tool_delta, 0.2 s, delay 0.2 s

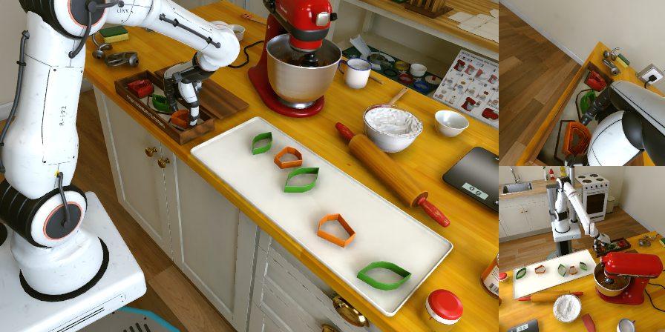R -150 696 988, 1 100 -1, -69 1 73, 37, tips 22 26 177, 21 105 178, 9 63 91, -14 60 82, -31 59 74. Base. Camera 1649, 4 67 74, 100 -6 0

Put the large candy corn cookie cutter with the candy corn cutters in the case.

R500499506500500499485t501507499i501494499m500500500r500500500l501500500 B500500500
